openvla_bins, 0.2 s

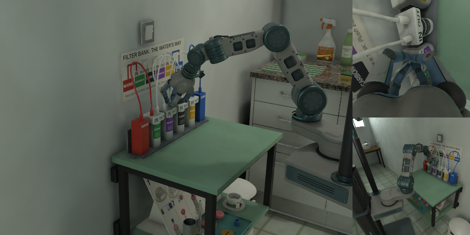R -19 -64 1803, -40 64 65, -9 68 -73, 8, tips 0 -17 157, 10 0 156, 0 10 157, -18 0 156. Camera 719, 1 -94 -34

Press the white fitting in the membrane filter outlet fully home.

128 129 128 128 128 128 0 128 129 128 126 128 127 128 127 127 129 128 127
